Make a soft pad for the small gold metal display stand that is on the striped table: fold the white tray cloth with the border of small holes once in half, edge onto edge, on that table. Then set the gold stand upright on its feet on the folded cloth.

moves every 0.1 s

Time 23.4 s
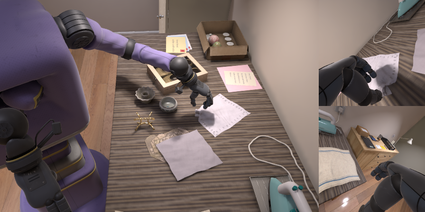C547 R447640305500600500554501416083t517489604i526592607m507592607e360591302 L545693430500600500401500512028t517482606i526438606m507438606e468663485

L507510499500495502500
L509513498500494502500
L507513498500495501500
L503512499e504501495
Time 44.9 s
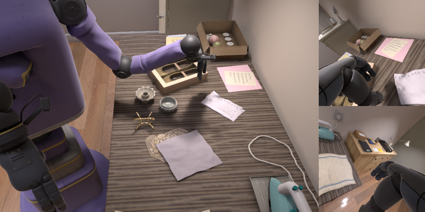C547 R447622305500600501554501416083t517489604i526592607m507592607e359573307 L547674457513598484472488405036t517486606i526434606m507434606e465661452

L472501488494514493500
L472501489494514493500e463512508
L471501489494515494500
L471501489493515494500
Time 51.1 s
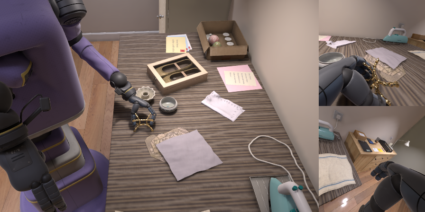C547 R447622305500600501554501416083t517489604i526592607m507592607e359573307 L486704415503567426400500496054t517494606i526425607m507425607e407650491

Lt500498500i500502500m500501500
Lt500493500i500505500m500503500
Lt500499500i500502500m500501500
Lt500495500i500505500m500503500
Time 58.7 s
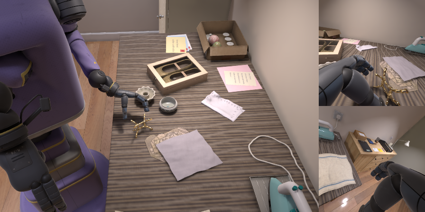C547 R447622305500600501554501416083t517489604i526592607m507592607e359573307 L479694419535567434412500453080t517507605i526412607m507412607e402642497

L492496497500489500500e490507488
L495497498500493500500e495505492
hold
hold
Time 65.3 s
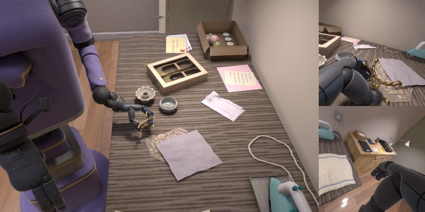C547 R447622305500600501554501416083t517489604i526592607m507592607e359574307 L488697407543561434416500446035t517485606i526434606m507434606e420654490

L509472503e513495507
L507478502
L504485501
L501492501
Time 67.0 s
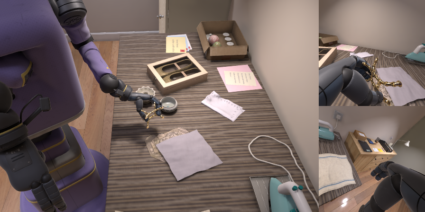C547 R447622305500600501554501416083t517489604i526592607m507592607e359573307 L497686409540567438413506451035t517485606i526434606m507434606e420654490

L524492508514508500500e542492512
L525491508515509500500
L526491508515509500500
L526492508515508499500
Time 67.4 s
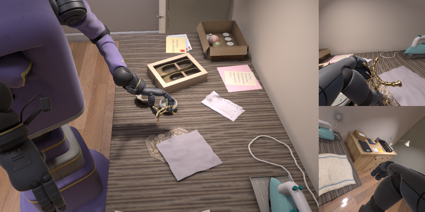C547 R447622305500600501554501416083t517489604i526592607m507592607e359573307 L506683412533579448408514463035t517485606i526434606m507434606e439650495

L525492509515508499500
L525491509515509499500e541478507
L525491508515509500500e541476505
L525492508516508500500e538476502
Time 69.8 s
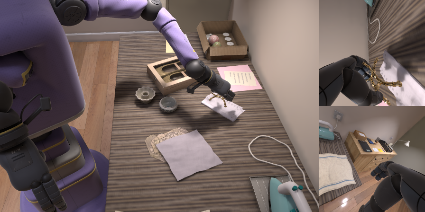C547 R447622305500600500554501416083t517489604i526592607m507592607e359573307 L571689441536577552420497560035t517485606i526434606m507434606e493615481

L508514506507505499500
L504515504504503500500
L501514501502501500500
L499511500
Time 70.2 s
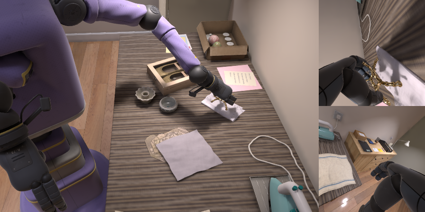C547 R447622305500600500554501416083t517489604i526592607m507592607e359573307 L574696443539573556423492564035t517485606i526434606m507434606e492623478

hold
hold
hold
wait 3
L498497501
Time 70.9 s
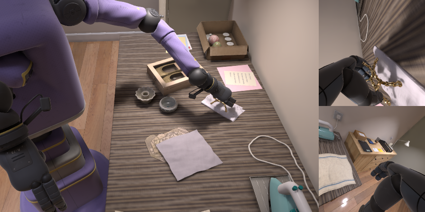C547 R447622305500600500554501416083t517489604i526592607m507592607e359573307 L574698443539573556423493564035t517485606i526434606m507434606e491625477

hold
hold
hold
L500498501
L502499501
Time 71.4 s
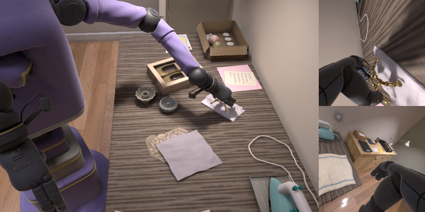C547 R447622305500600501554501416083t517489604i526592607m507592607e359573307 L574697443539573556423493564035t517485606i526434606m507434606e491624478

L503499501
L503499502
L502500502
L500502501
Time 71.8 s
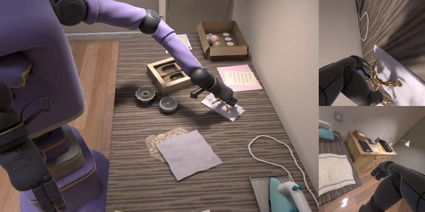C547 R447622305500600501554501416083t517489604i526592607m507592607e359573307 L576698444539573556423493564035t517485606i526434606m507434606e491625476

L499503501
L499503500
L499502500
L498502501
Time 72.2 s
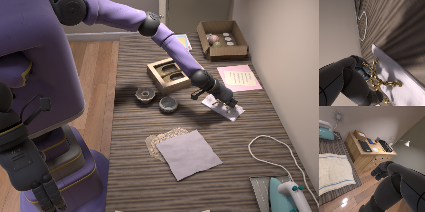C547 R447622305500600501554501416083t517489604i526592607m507592607e359573307 L576700444539573556423493564035t517485606i526434606m507434606e491627475

L498502501
L498502500
L499502500
L499503500
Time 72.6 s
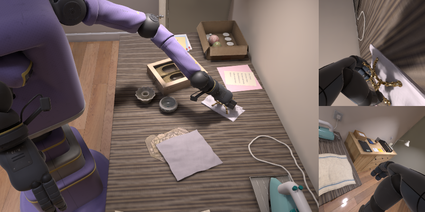C547 R447622305500600500554501416083t517489604i526592607m507592607e359573307 L576702444539573556423493564035t517485606i526434606m507434606e490629474

L499502500
L498502500
L498503501
L498503501
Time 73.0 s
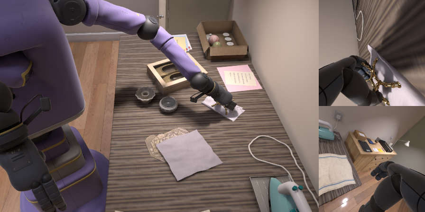C547 R447622305500600501554501416083t517489604i526592607m507592607e359573307 L576704444539573556423493564035t516485606i526434606m507434606e490630473

L498497500
hold
hold
L499498501
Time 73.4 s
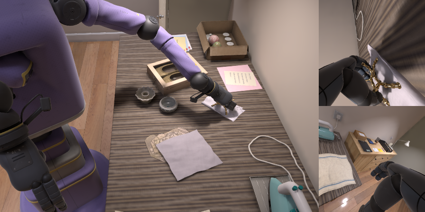C547 R447622305500600501554501416083t517489604i526592607m507592607e359573307 L576704444539573556423493564035t516485606i526434606m507434606e490630473

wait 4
Lt500490498i500507498m500504499
Lt500496500i500503500m500501500
Lt500501500i500499500m500499500
Lt500503500i500497500m500497500
Lt500503500i500496500m500496500
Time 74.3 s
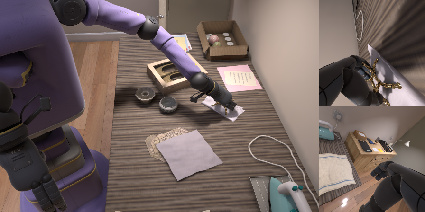C547 R447622305500600501554501416083t517489604i526592607m507592607e359573307 L576704444539573556423493564040t516488606i526432607m507432607e490630473

hold
Li500499500
Lt500501500
Lt500504500i500497500m500497500
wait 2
Lt501501500
Lt501503500i500496500m500496500
hold
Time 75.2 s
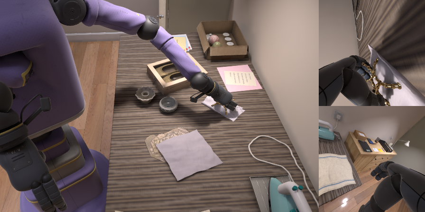C547 R447622305500600501554501416083t517489604i526592607m507592607e359573307 L576704444539573556423493564050t516493606i526427607m507427607e490630473

hold
hold
Lt500504500i500497500m500497500
Li500497500m500497500
hold
hold
Lt500504500i500496500m500496500
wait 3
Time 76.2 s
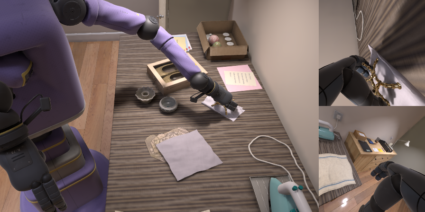C547 R447622305500600501554501416083t517489604i526592607m507592607e359573307 L576704444539573556423493564072t517504606i526417607m507417607e490630473

Lt500503500i500497500m500497500
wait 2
L496494497
L493489493
L492486491
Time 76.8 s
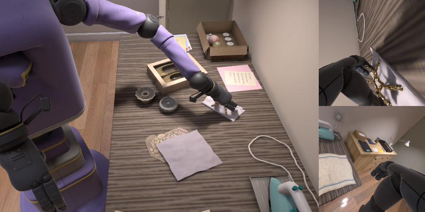C547 R447622305500600501554501416083t517489604i526592607m507592607e359573307 L574701441539573556423493564074t517505606i526415607m507415607e490629475

L492484491
L492483491
L492482491
L492477490
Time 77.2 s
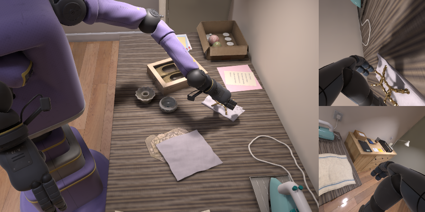C547 R447622305500600501554501416083t517489604i526592607m507592607e359573307 L571694437539573556423493564074t517505606i526415607m507415607e491625477

L491471489
L490465489
L490461488
L490461488
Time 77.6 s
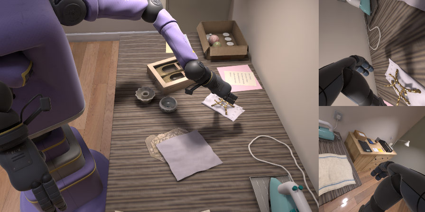C547 R447622305500600500554501416083t517489604i526592607m507592607e359573307 L567679432540573556423493564074t517505606i526415607m507415607e494615480

L491463489
L493471492
L495480495
L496489498
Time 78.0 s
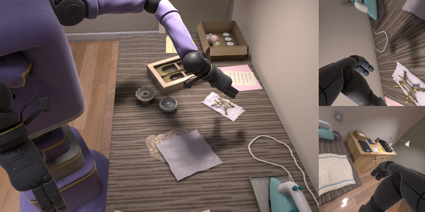C547 R447622305500600501554501416083t517489604i526592607m507592607e359573307 L565669428539573556423493564074t517505606i526415607m507415607e496606480

hold
hold
hold
hold
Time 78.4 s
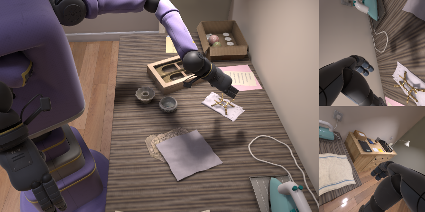C547 R447622305500600501554501416083t517489604i526592607m507592607e359573307 L565669428539573556423493564074t517505606i526415607m507415607e496605480

hold
hold
hold
hold
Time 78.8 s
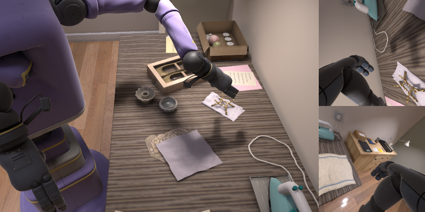C547 R447622305500600500554501416083t517489604i526592607m507592607e359573307 L565669428539573556423493564074t517505606i526415607m507415607e496605480

done
